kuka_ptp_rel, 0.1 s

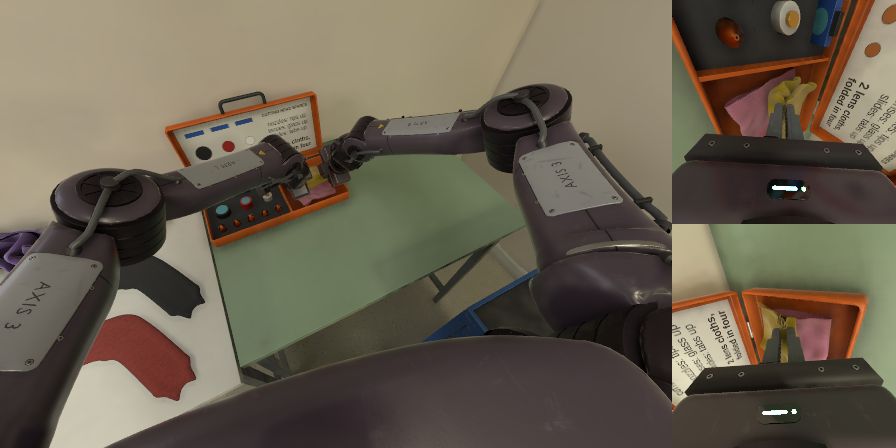R joints 90 27 -122 69 -28 -8 34, 718 -156 66, 58 16 -80, -79 -14 -60, 9. L joints 84 -6 -116 47 -42 -17 62, 705 -64 65, 61 -10 -79, 79 14 60, 4. Torso joints 739. Base. Head -16 54. Camera 128 -22 640, 56 -16 -82, -27 -96 0

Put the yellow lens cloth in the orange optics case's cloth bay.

R: PTP_REL {A1 -0.09, A2 0.58, A3 -0.01, A4 0.90, A5 -0.24, A6 -0.10, A7 -0.01}
R: GRIP(4.6)
L: PTP_REL {A1 -0.20, A2 0.57, A3 0.17, A4 1.38, A5 -0.08, A6 -0.57, A7 0.46}
L: GRIP(5.7)
